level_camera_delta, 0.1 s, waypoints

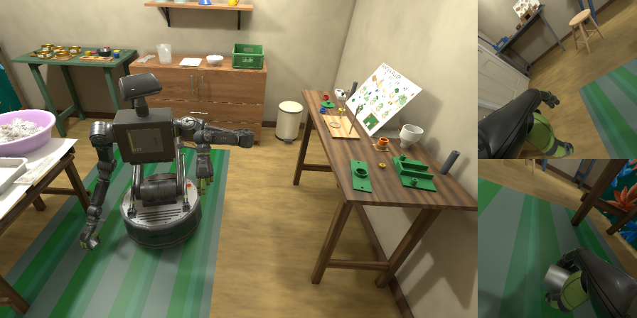R -847 1396 947, 17 98 -8, -53 2 -85, 41, tips 15 15 124, 20 72 125, 4 70 125, -13 70 121, -28 67 109. L -144 805 872, 1 100 0, -11 0 99, 79, tips 15 1 124, 24 -94 125, 7 -94 125, -10 -40 66, -22 -39 59. Base. Camera 1476, 2 60 80, 100 -3 0

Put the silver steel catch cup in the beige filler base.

R500479499500500500485t500513498i500492498m500499500r500499500l500501500 L500500500500501500499t500500500i500500500m499500500r500500499l500500500 B499500500
